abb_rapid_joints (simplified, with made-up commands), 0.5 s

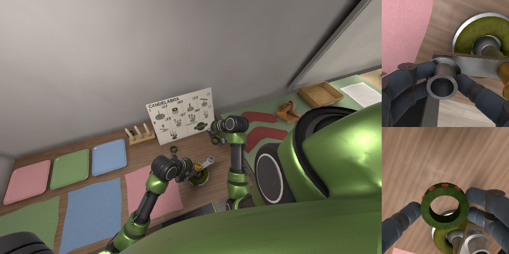R joints 20 -14 134 28 -92 139, 384 -281 178, -3 -2 -100, -87 -49 3, 45, tips 0 -33 145, 12 29 147, -12 29 146. L joints -49 -14 130 20 -82 156, 263 -52 158, -6 0 -100, 22 -98 -1, 19, tips 0 18 145, 12 -18 146, -12 -19 146. Torso joints 658. Base. Head -20 58. Camera 96 -24 889, 50 -18 -85, -34 -94 0
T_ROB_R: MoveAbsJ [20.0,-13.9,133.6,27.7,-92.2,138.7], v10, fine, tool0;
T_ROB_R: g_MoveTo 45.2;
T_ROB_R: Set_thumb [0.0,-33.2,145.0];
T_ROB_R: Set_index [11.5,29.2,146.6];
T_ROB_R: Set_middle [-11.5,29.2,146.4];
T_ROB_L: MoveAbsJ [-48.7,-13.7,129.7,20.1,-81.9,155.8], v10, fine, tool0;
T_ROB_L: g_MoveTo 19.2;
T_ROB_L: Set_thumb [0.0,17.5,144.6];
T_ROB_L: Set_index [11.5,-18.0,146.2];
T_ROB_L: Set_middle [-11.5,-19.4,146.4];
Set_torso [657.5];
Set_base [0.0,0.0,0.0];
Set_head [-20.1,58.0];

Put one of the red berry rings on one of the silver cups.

T_ROB_R: MoveAbsJ [20.0,-13.8,133.6,27.8,-92.2,138.8], v10, fine, tool0;
T_ROB_R: g_MoveTo 30.2;
T_ROB_R: Set_thumb [0.0,-22.4,143.1];
T_ROB_R: Set_index [11.5,19.3,144.6];
T_ROB_R: Set_middle [-11.5,20.2,144.4];
T_ROB_L: MoveAbsJ [-48.7,-14.2,128.4,20.2,-80.2,155.2], v20, fine, tool0;
T_ROB_L: g_MoveTo 4.5;
T_ROB_L: Set_thumb [0.0,-8.1,131.8];
T_ROB_L: Set_index [11.5,4.8,136.4];
T_ROB_L: Set_middle [-11.5,5.5,135.5];
Set_base [-0.2,0.1,0.0];
Set_head [-20.2,58.1];
